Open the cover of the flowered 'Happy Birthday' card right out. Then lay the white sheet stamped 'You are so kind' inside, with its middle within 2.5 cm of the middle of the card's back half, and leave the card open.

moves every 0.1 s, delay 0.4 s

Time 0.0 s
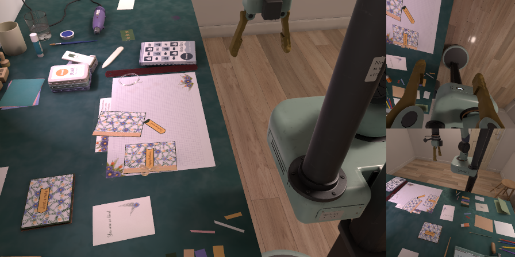C543 R533600416500600500599500513100e568528381

hold
R494500498501497501500
R483500495502493503491
R473500492504488505500
R467500489505485506490
R465500488505484507500
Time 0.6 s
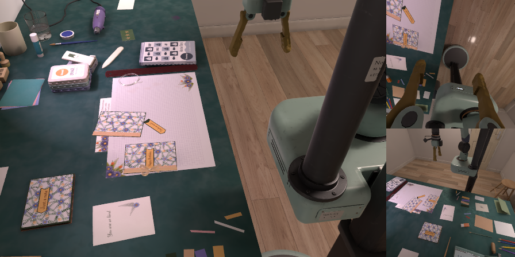C543 R533600416500600500599500513100e568528381

R464500489505483508491
R465500489505483508500
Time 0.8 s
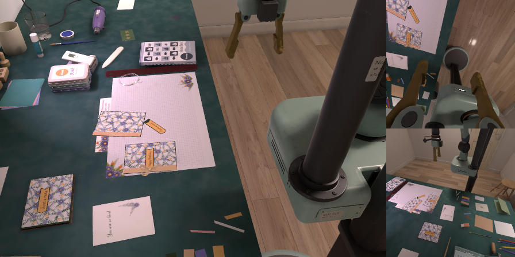C543 R529600415497600502598502520091e568528381

R465500489505483508490
R465499489505483508500
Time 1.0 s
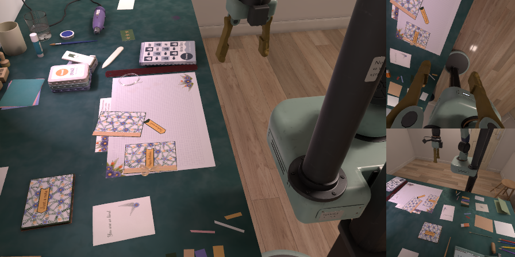C543 R522600412493600505595505531082e566529380

R466499489505484508491
R467499490505484508500
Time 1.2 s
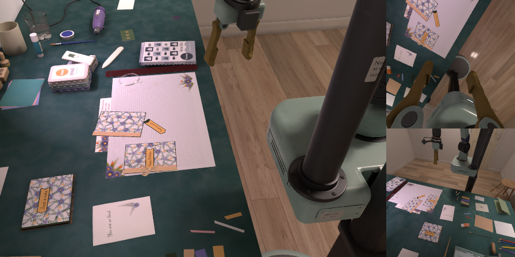C543 R514600410487599508590509543073e565529380

R468500490505483507491
R469499490505483507500
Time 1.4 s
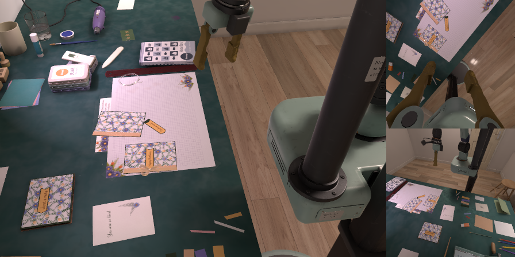C543 R507600407481598509584511553063e563529379

R470499490505483508490
R472499491506483508500
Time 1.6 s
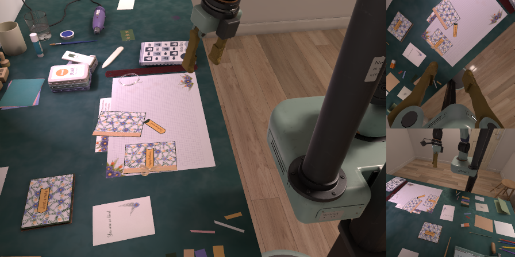C543 R500600405475596510576513563054e561530379

R473499492506483508497
R474499492505483507500
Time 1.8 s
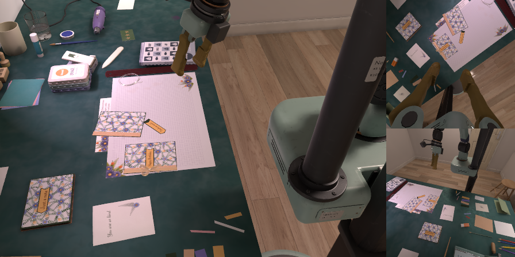C543 R493600402469595510567514573045e558531379

R476500492505483507500
R478500493505483508500
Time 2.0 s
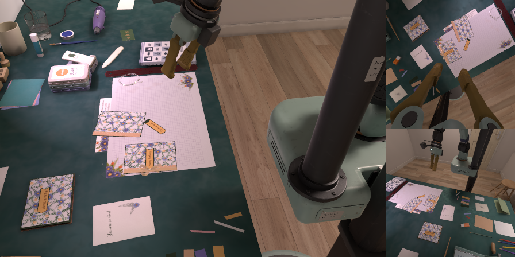C543 R487600400463592510557515581035e556532379

R479499493505484508500
R481499494505484507500
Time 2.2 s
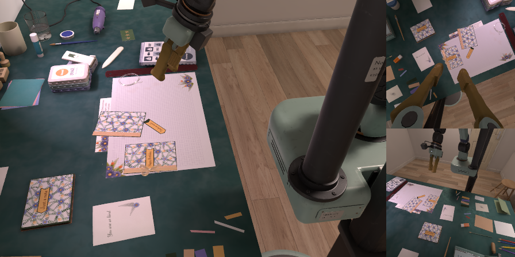C543 R481600398457590509546514588033e554532379

R483499494505483507500
R486499495506483508500
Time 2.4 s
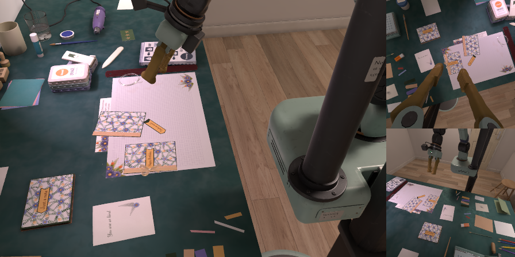C543 R476600396452587506534512593033e552534379

R488499496506484508500
R490500496505484507500
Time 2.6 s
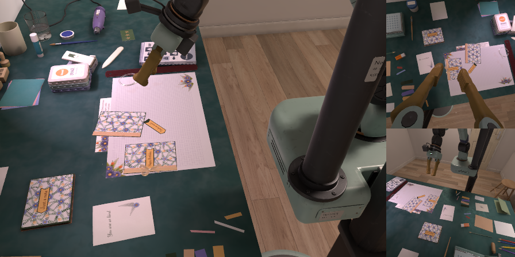C543 R472600395447585503523511597033e551534379

R492500496505483506500
R495499497505484506500
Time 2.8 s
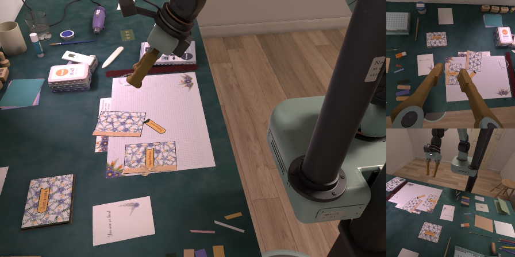C543 R469600393442582499510508599033e549535380

R497499499505486506500
R499499500503491504500
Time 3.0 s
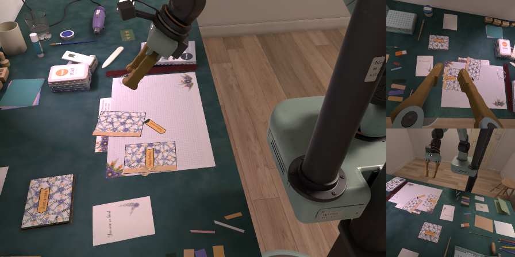C543 R466599393438578496498504600033e549536380

R500500499501496502500
hold
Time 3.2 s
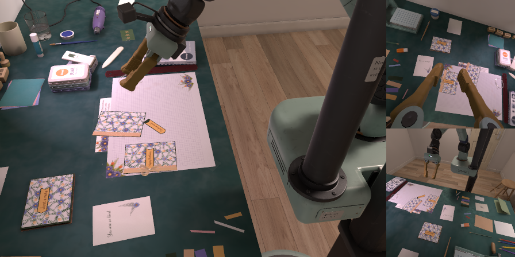C543 R465600392436576491485500599033e548537381

R500500500
hold
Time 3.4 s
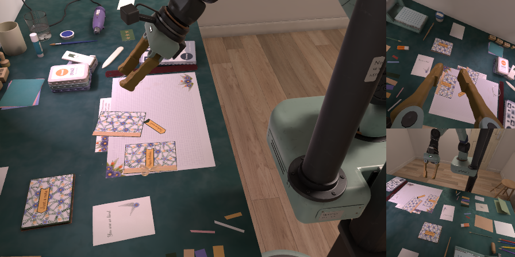C543 R464599392434574487477496597033e548537382

hold
R501502500
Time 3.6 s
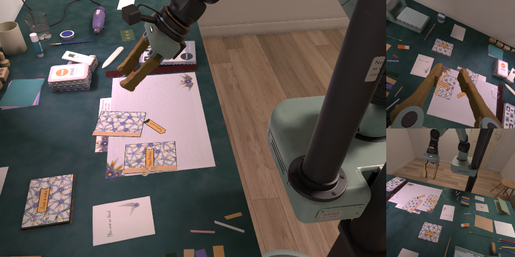C543 R464599391433573486475496597033e548537383

R501507500e500507500
R500512500e500513500
R500516500e501518500
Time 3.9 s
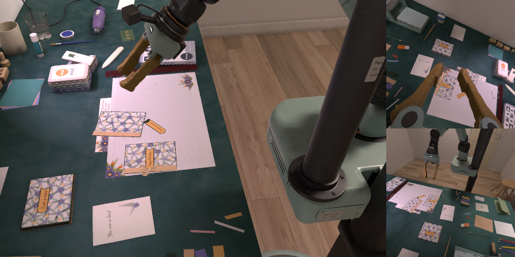C543 R464599391433573486475496597033e548537383

R500519500e500520500
R500524500e499522500
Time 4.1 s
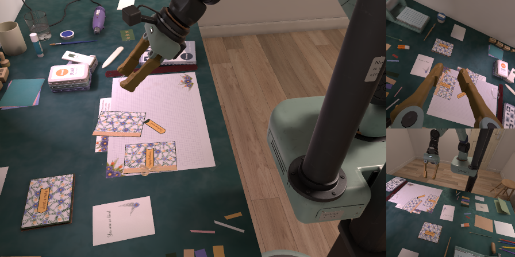C543 R464600391433573486475496597033e548537383

R500526500e499522501
R501525500e499522500
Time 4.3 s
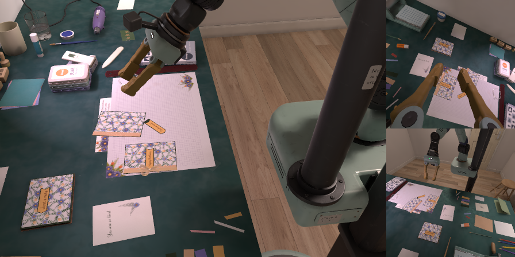C543 R464603391433573486475496597033e547540383

R501522500e500521500
R501520500e500521500
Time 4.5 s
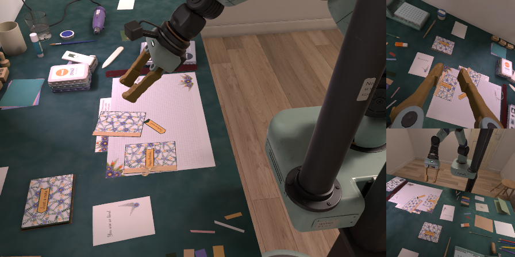C543 R464608391433573486475496597033e548544383

R500521500e500521500
R500520500e500521500
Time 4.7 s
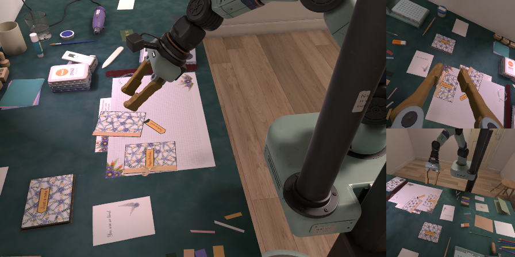C543 R464613391433573486475496597033e547549383

R500521500e500521500
R500520500e501521500
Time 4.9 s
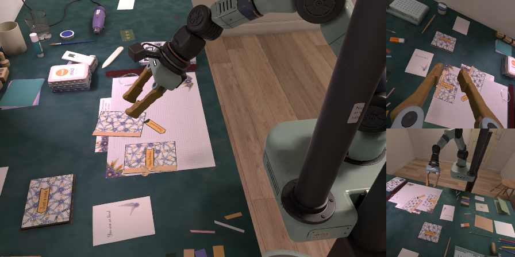C543 R464618391433573486475496597033e547553383

R501521500e500521500
R501520500e501520500
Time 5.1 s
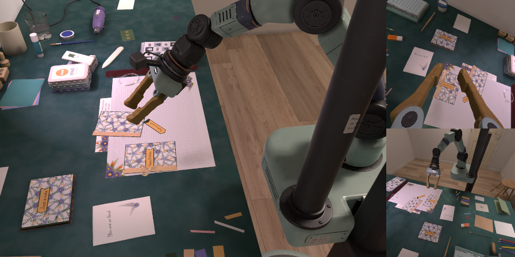C543 R464623391433573486475496597033e547558383

R500520500e500520500
R500521500e500521500
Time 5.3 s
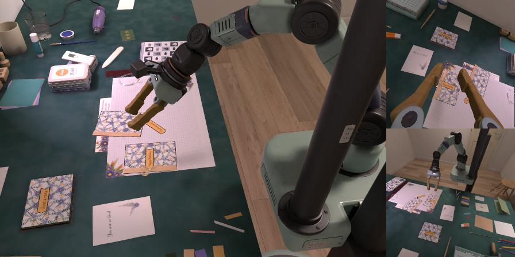C543 R464627391433573486475496597033e547562383

R500521500e500521500
R501521500e500521500
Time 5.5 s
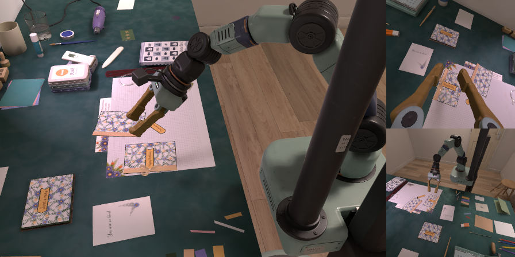C543 R464632391433573486475496597033e547567383

R501521500e500521500
R500521500e500521500
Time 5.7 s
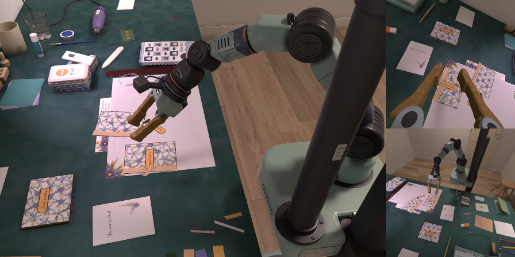C543 R464636391433573486475496597033e547571383

R500519500e500521500
R500520500e500521500
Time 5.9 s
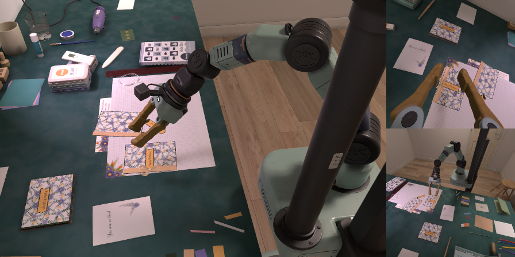C543 R464640391433573486475496597033e547576383

R500521500e500521500
R500521500e500521500
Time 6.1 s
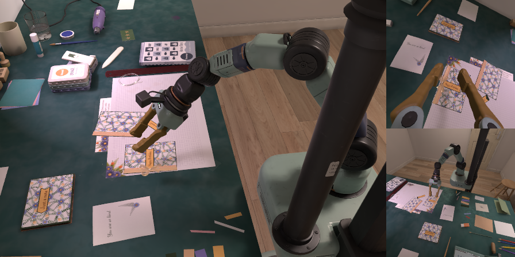C543 R464645391433573486475496597033e547580383

R501520500e501521500
R501520500e501521500
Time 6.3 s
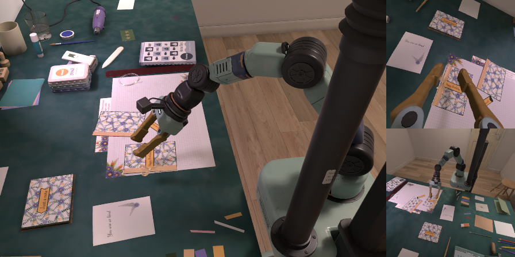C543 R464649391433573486475496597033e547584383

R500520501e500521500
R500517501e501520500
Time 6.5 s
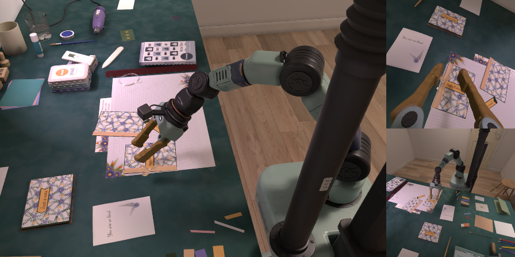C543 R464654391433573486475496597033e547589383

R500512500e502516499
R500507500e501510499
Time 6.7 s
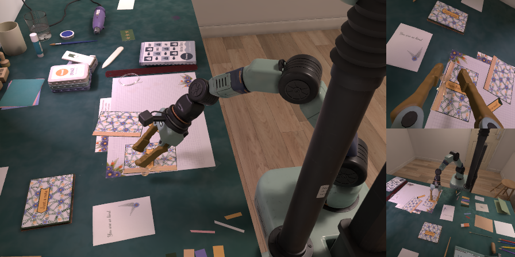C543 R464658391433573486475496597033e547593383

hold
hold
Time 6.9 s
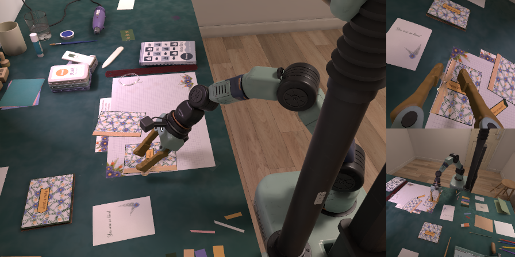C543 R464662391433573486475496597033e547598383

hold
R500502500
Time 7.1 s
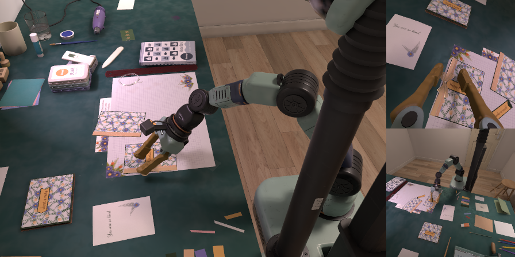C543 R464664391433573486475496597033e548602383

R500504500
R499506500
R499506500
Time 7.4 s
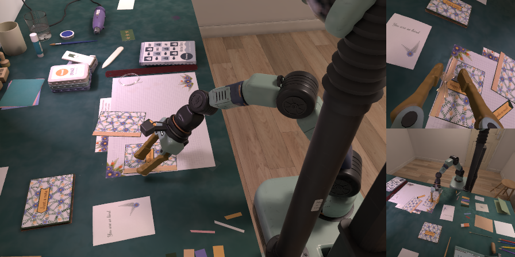C543 R464665391433573486475496597033e548603383

R499505500
R500505499
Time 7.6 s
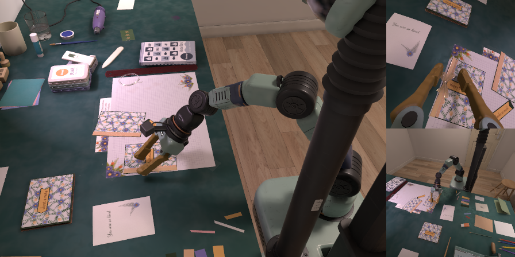C543 R464665391433573486475496597033e547603383

R500504499
R500503500
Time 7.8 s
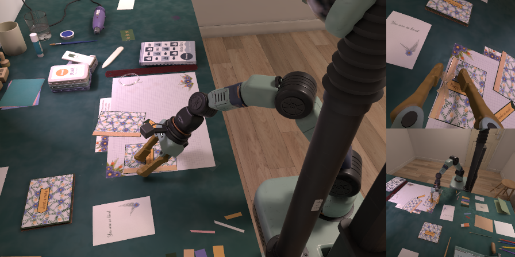C543 R464667391433573486475496597033e547603383

R501502500
R501502500
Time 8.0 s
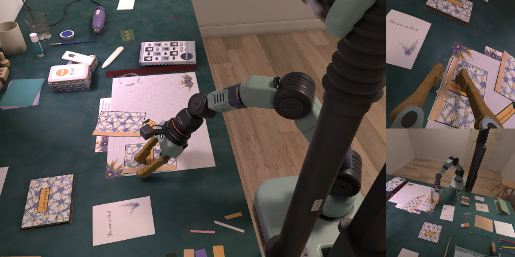C543 R463667391433573486475496597033e547603383

R500502500
hold
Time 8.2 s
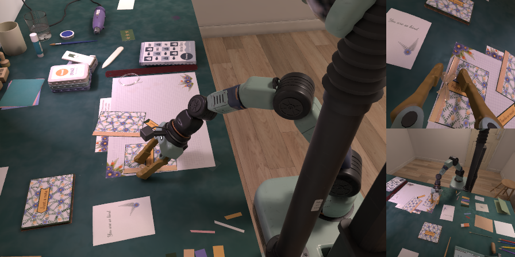C543 R463668391433573486475496597033e546604383

R500500500
hold
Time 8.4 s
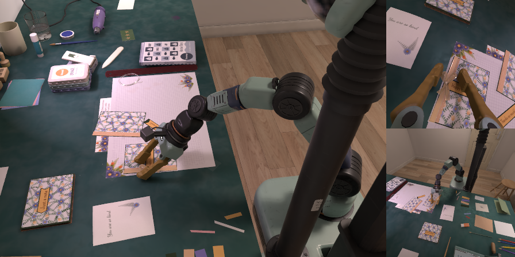C543 R464669391433573486475496597033e546604383

hold
hold
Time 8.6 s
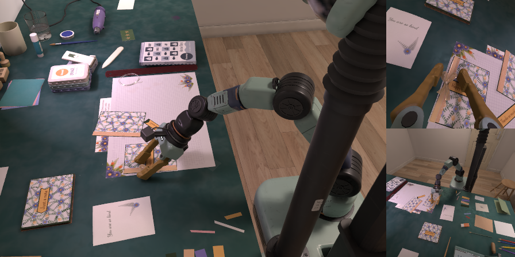C543 R464669391433573486475496597033e546604383

hold
hold
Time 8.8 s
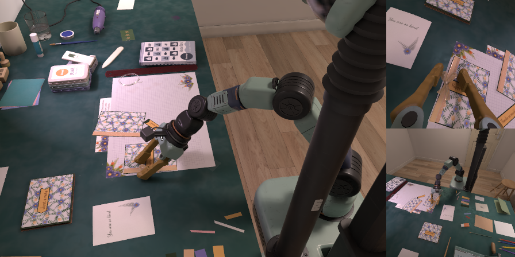C543 R464669391433573486475496597033e546604383

hold
R499501500500500500484
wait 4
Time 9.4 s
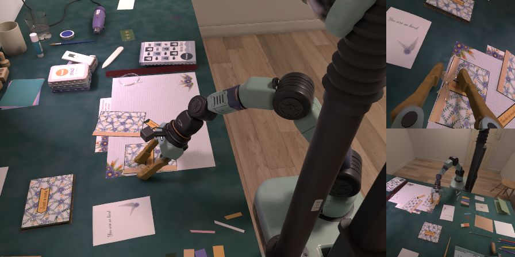C543 R464669391433573486475496597033e546604383

hold
hold
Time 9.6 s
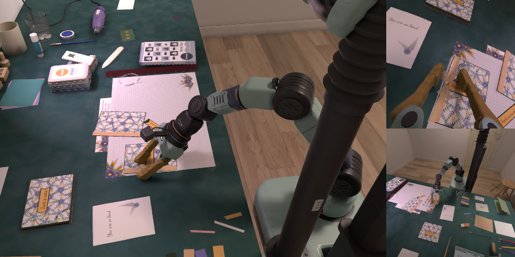C543 R464669391433573486475496597033e546604383

hold
R500499500505500500500
